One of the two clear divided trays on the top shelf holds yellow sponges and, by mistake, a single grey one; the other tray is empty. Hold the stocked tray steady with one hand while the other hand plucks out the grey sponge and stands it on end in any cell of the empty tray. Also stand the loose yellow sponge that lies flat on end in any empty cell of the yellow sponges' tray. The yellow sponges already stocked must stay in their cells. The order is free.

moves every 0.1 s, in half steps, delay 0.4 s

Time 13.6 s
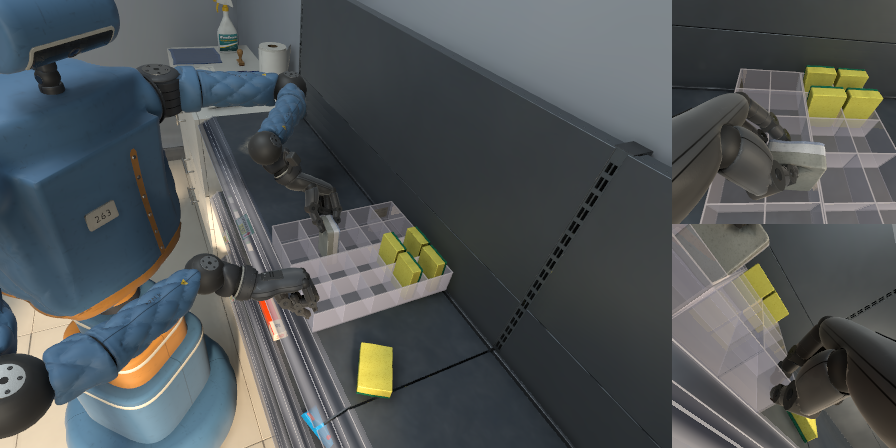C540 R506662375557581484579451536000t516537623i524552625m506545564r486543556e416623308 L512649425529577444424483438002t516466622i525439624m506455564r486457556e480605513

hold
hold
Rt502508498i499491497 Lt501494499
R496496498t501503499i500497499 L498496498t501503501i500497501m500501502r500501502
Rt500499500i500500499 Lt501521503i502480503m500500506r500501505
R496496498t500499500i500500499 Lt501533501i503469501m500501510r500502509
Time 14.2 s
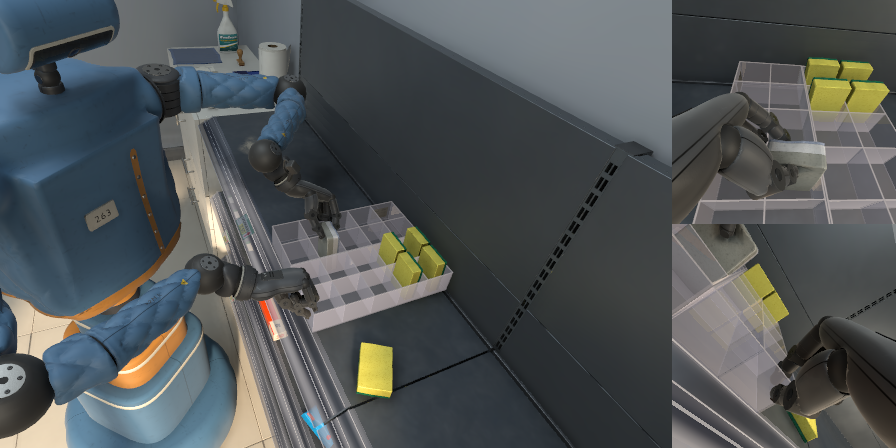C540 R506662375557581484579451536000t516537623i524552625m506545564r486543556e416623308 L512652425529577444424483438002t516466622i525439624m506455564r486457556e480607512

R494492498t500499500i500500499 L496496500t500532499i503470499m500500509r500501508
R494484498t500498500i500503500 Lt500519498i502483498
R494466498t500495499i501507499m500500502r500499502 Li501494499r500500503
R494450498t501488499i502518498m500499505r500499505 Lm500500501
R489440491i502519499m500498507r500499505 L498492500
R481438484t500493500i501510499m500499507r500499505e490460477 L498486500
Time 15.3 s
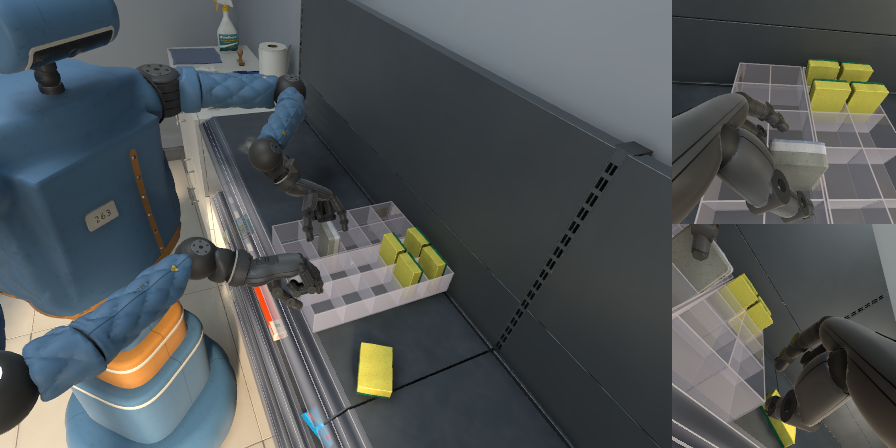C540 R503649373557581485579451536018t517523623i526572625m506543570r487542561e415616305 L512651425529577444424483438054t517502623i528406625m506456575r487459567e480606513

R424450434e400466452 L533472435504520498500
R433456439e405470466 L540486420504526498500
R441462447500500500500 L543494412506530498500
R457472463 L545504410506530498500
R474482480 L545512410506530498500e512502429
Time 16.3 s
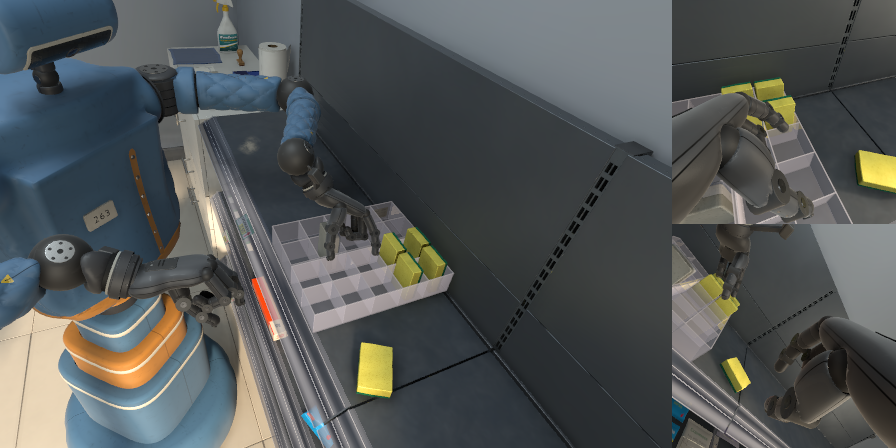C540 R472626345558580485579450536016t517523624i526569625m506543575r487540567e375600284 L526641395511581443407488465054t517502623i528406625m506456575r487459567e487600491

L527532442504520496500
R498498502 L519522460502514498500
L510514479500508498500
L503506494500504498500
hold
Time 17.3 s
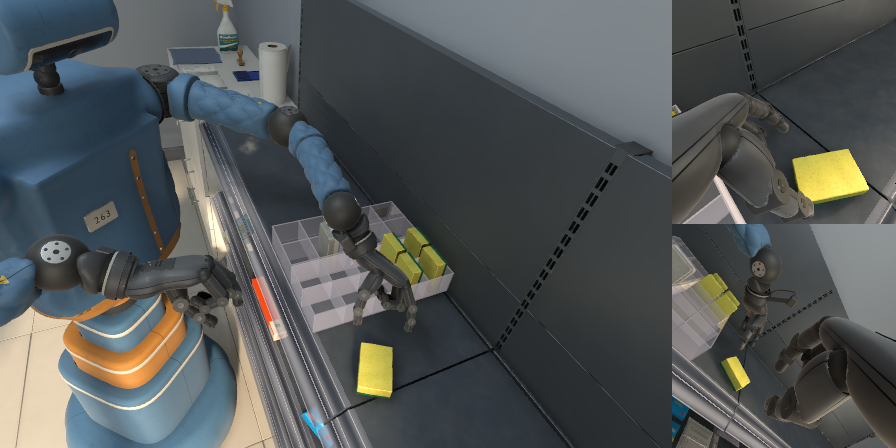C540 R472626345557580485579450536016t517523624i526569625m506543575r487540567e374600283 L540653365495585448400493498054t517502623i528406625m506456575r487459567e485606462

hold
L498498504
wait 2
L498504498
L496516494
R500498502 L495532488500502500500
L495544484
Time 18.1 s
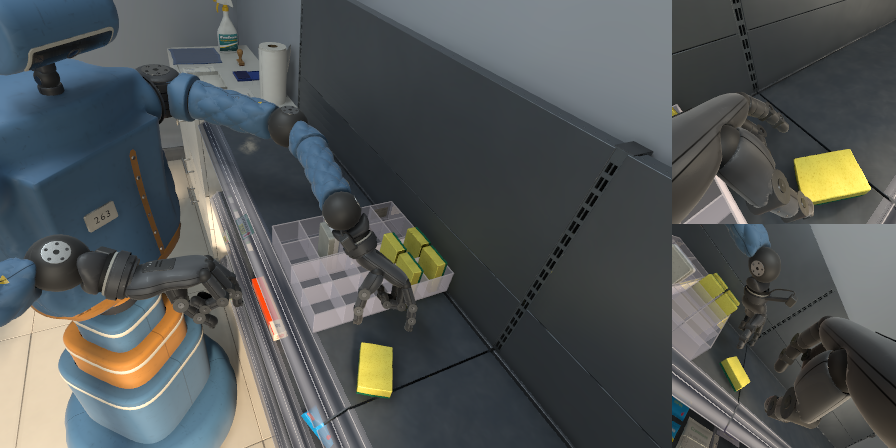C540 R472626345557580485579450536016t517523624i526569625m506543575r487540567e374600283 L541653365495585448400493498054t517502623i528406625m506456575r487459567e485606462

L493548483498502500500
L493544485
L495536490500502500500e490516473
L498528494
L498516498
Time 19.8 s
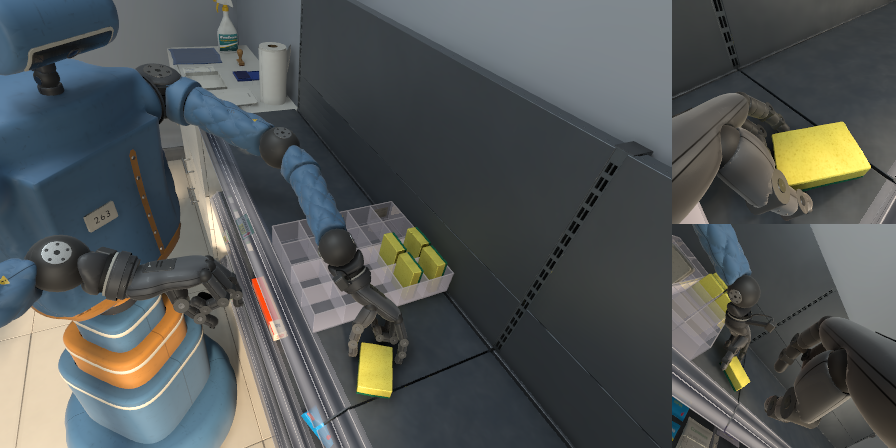C540 R472626345557580485579450536016t517523624i526569625m506543575r487540567e374600283 L539671359494585448400493500045t517496623i527412625m506456575r487459567e481615453

Lt501490499m500500497r500500497
Lt501489499i499510499m500500497r500500497
Lt501490499i499510499m500500497r500500497
Lt501490499m500500497r500500497
Li499508499m500500497r500500497
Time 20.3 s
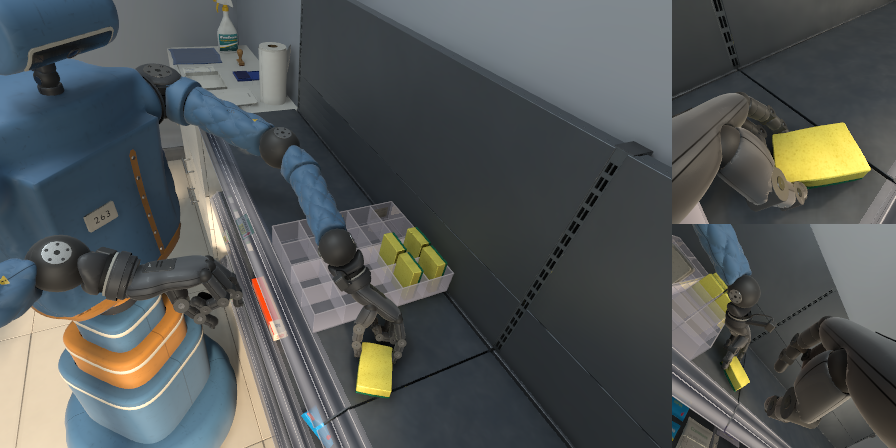C540 R472626345557580485579450536016t517523624i526569625m506543575r487540567e374600283 L539671359494585448400493500031t516486623i526422625m506456573r487459565e481615453

Lt501494500i500506499m500500497
L498492504t501497500i500503499m500500497r500499498
L498484504i500502500m500500499r500499500
L496468504t501498500m500500501r500500501
L496450504i500503500m500500503r500500503
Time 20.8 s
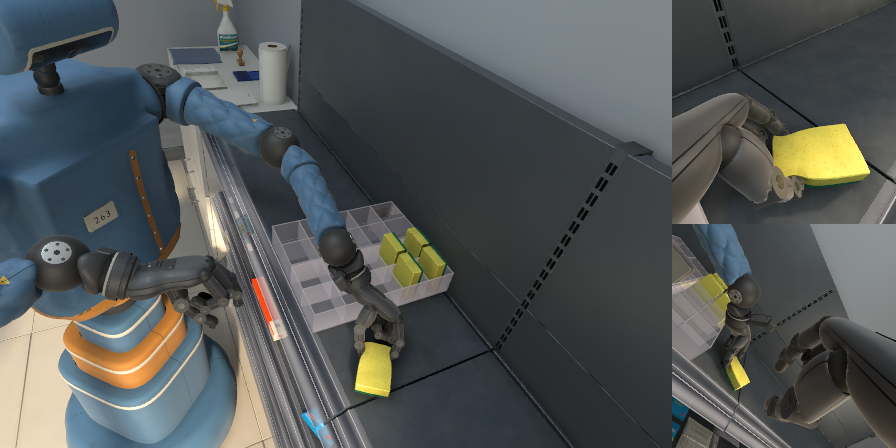C540 R472626345557580485579450536016t517523624i526569625m506543575r487540567e374600283 L539671359494585448400493500021t516480623i526428625m506456568r487459560e481615453

L499434510508504495500i500503500m500500504r500501503
L500424520515510489500t500498500m500500504r500500503
L498420530525516482500r500501503e509442515
L499424540536522473500m500500502e507436515
L498430544542526468500m500500502e505440516
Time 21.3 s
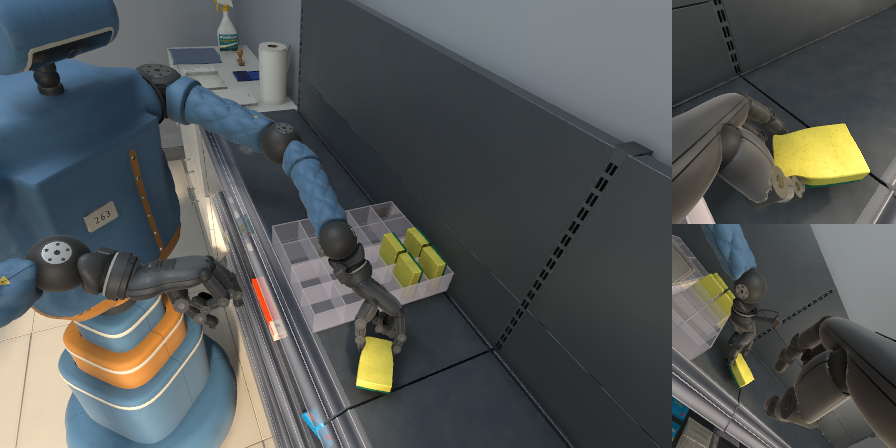C540 R472626345557580485579450536016t517523624i526569625m506543575r487540567e374600283 L539665359494585448400493500024t517482624i526425625m506456567r487459560e482613455

L498440546546526468500r500500501e501446514
L500448546546528468500e499450514
L500452546545528466500r500500501
L498462546547528466500
L497468542547528466500m500500501
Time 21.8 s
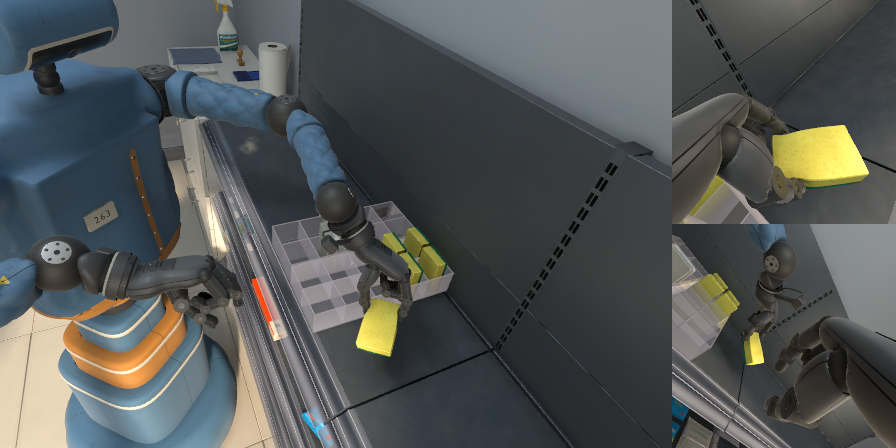C540 R472626345557580485579450536016t517523624i526569625m506543575r487540567e374600283 L540645368506596472402511517026t516483624i526425625m506456572r487460564e484597460

L499476540545528466500
L499484540546528468500i500503500e497472512
L499492538546528468500e495472512
L499496536545528466500e497480510
L499504534544526468500i500504499e497484508
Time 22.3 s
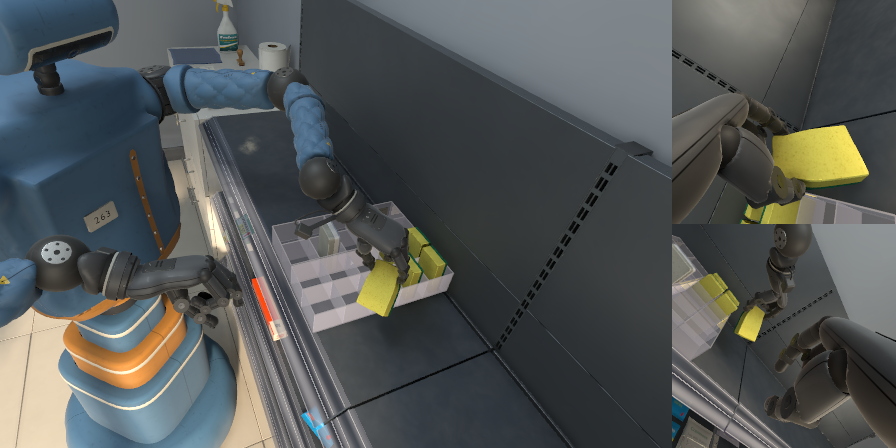C540 R472626345557580485579450536016t517523624i526569625m506543575r487540567e374600283 L541634381535593510417525550026t516483624i526425625m506456573r487460565e484585465

L500506530538522473500
L498506524528518480500
L497504516519512486500
L499502510509506493500
hold
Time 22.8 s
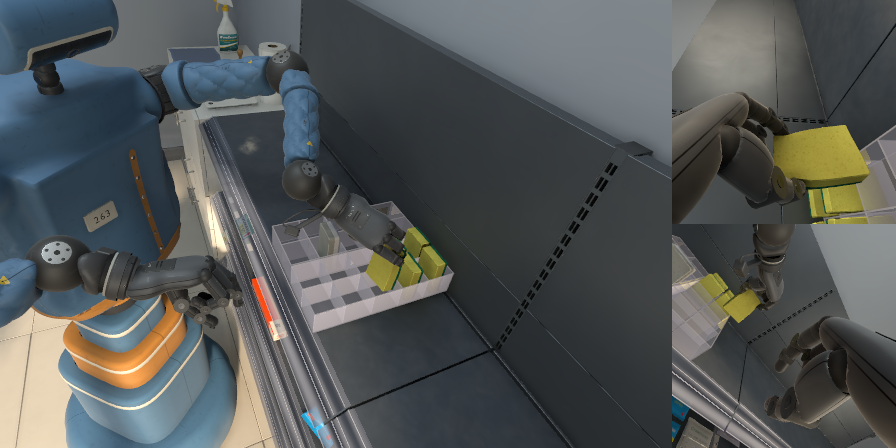C540 R472626345557580485579450536016t517523624i526569625m506543575r487540567e374600283 L543632392567567532442519579027t516483624i526424626m506456574r487460565e483578470

hold
hold
L498504502
L500512502
L500520502498498498500
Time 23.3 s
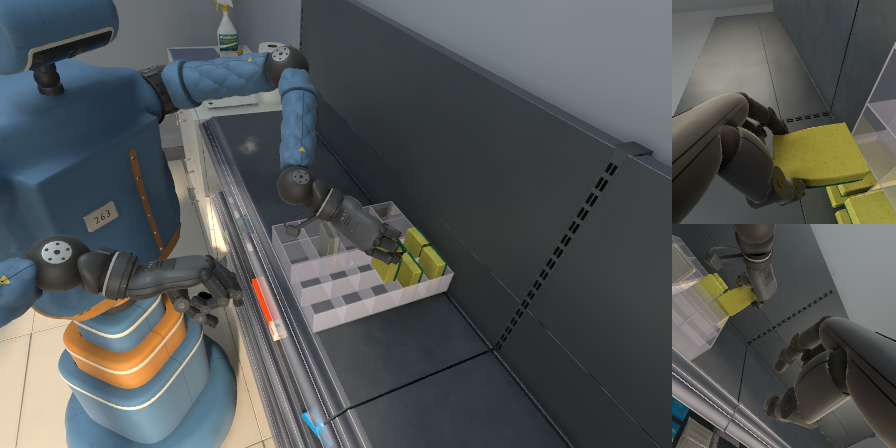C540 R472626345557580485579450536016t517523624i526569625m506543575r487540567e374600283 L543633395577553535452512587026t516483624i526424625m506456574r487460565e483577471

L500524500
L498530502
L498532502
L498538502498500500500e503522490
L498544502
L498546502
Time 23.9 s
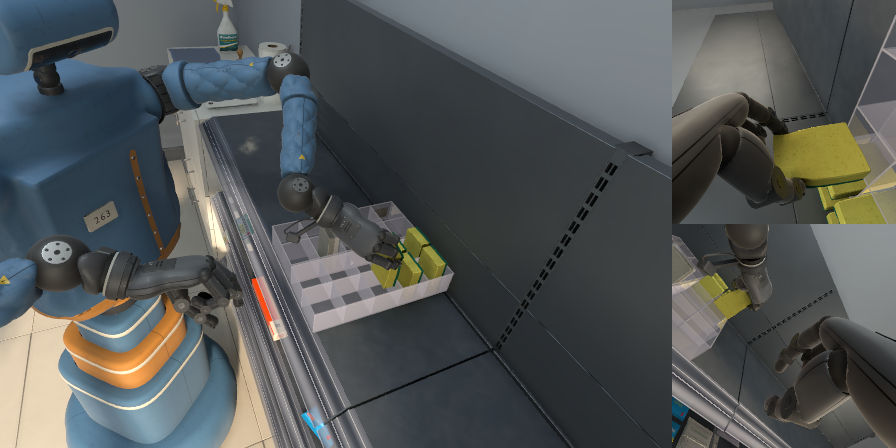C540 R472626345557580485579450536016t517523624i526569625m506543575r487540567e374600283 L543637395577553535452513587026t516483624i526424625m506456574r487460565e484580470

L498546502
L498532502
L498518504
hold
hold
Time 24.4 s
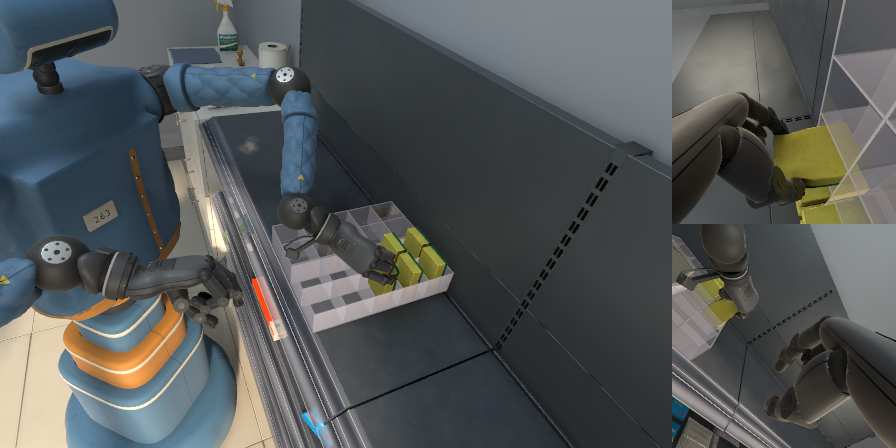C540 R472626345557580485579450536016t517523624i526569625m506543575r487540567e374600283 L543649395577554535451513586026t516483624i526424625m506456574r487460565e485587468

hold
Lt501498500i500502500r500500501
L498496502t501505500i501496500
Lt501512500i501489500m500500501r500500501
Lt501513500i501488500r500500501
Lt501511499i501489499
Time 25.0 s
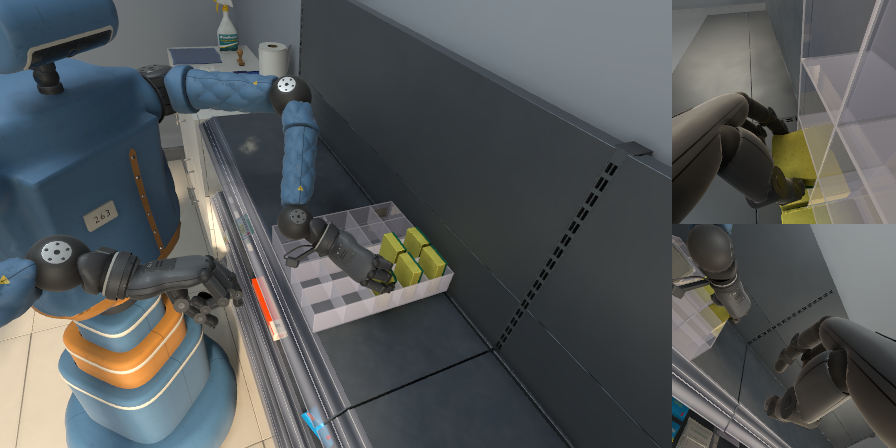C540 R472626345557580485579450536016t517523624i526569625m506543575r487540567e374600283 L543654395577554535452513586026t516483624i526424625m506456574r487460565e485591467

Lt500505500i500495500
hold
Li500501500
Lt500499500
L498496502
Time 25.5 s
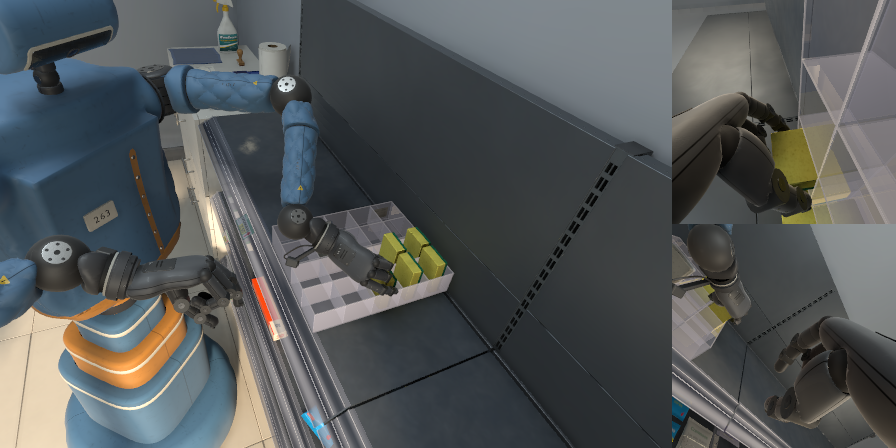C540 R472626345557580485579450536016t517523624i526569625m506543575r487540567e374600283 L543654395577554535452513586048t517497624i528410625m506456575r487460567e485590467

L498492502
L498484502
L498468502e496476500
L494454504
L481442512
L468436523
L452430532
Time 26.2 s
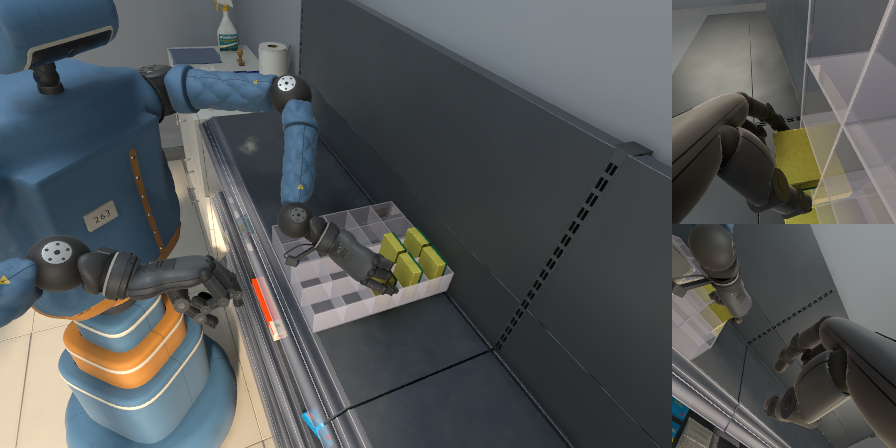C540 R472626345557580485579450536016t517523624i526569625m506543575r487540567e374600283 L543653395577554535452513586047t517497624i527410625m506456575r487460567e485590468

L441432539e487446537
L439440539
L445450535
L460462525
L475478516
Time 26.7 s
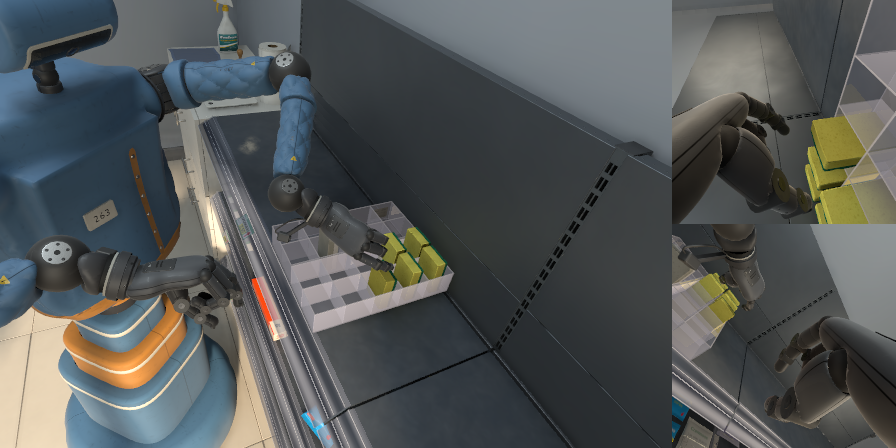C540 R472626345557580485579450536016t517523624i526569625m506543575r487540567e374600284 L537638399577554534452514587047t517497624i527410625m506456575r487460567e484579475

L489490509
hold
hold
hold
hold
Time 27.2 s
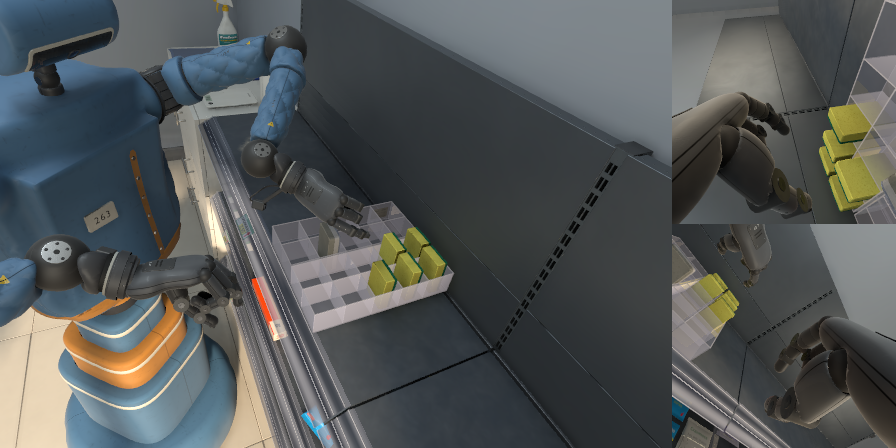C540 R472626345558580485579450536016t517523624i526569625m506543575r487540567e374601283 L524626407577554534452514587047t517497624i527410625m506456575r487460567e481569483

hold
L498498500
hold
hold
L498496502
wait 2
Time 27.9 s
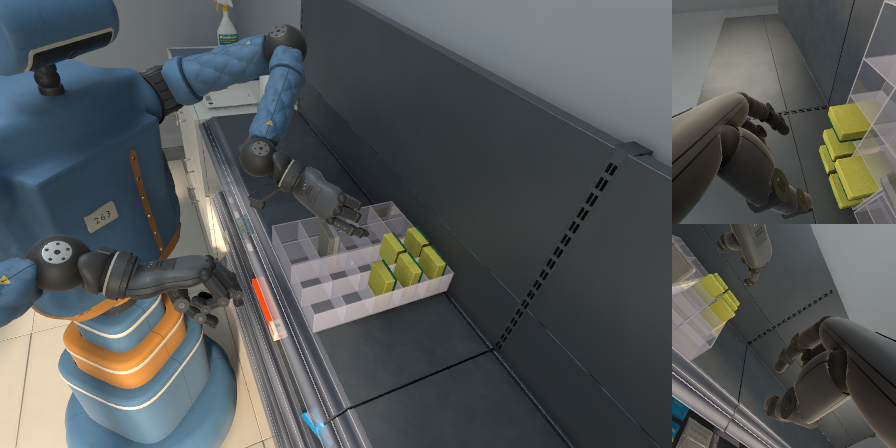C540 R472626345557580485579450536016t517523624i526569625m506543575r487540567e374601283 L524626407577554535452513586047t517497624i527410625m506456575r487460567e481569483

hold
hold
hold
hold
hold
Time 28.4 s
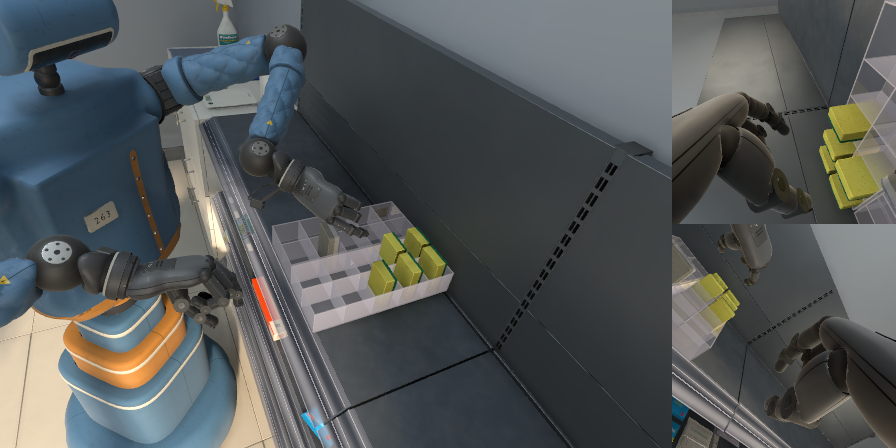C540 R472626345557580485579450536016t517523624i526569625m506543575r487540567e374601283 L524626407577554535452513586047t517497624i527410625m506456575r487460567e481569483

hold
hold
hold
hold
hold
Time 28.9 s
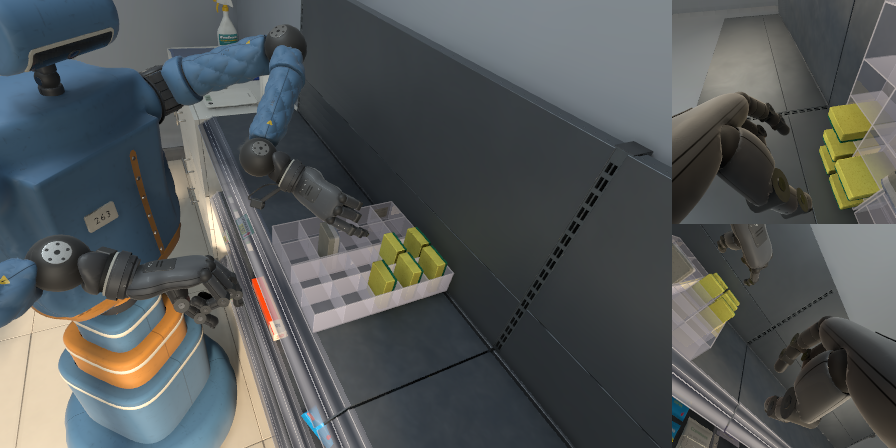C540 R472626345557580485579450536016t517523624i526569625m506543575r487540567e374601283 L524626407577554535452513586047t517497624i527410625m506456575r487460567e481569483

done
